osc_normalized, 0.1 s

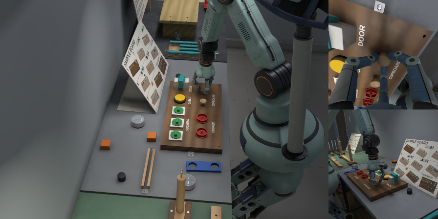R 231 -296 809, 0 -1 -100, -97 23 -1, 24, tips 0 -19 145, 20 9 145, -16 11 145. Base. Camera 251 1262 1982, 8 -76 -64, -99 -11 0

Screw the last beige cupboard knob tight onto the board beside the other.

[0.000, 0.000, 0.000, 0.000, 0.000, 0.000, 0.86, 0.000, -0.104, 0.062, 0.147, 0.052, 0.113, -0.103, 0.088, 0.097, 0.000, 0.000, 0.000]
